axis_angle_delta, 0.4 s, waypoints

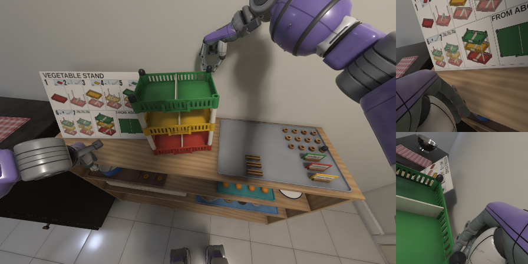R 601 -83 309, 4 16 -99, 48 86 16, 15, tips 15 30 124, 24 59 126, 6 60 125, -11 43 56. L 350 346 97, 0 0 -100, -77 -64 0, 26, tips 15 -26 124, 23 -68 125, 6 -67 126, -10 -40 66. Base. Head -4 50. Camera 107 -5 528, 64 -5 -76, -7 -100 0

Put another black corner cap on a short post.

right position: 0.2 0.4 -0.5; rotation: -0.89 0.45 0.00 7.7; gripper: 0.0; thumb: 0.2 1.7 -0.6; index: -0.2 -1.1 -0.4; middle: -0.1 -0.7 -0.3; ring: 0.0 0.0 0.0
left position: 0.0 0.0 0.0; gripper: 2.6; thumb: 0.0 0.0 0.0; index: -0.1 0.1 0.0; ring: 0.0 0.0 0.0
base: 0.0 -0.1 0.1
head: 1.0 -0.6
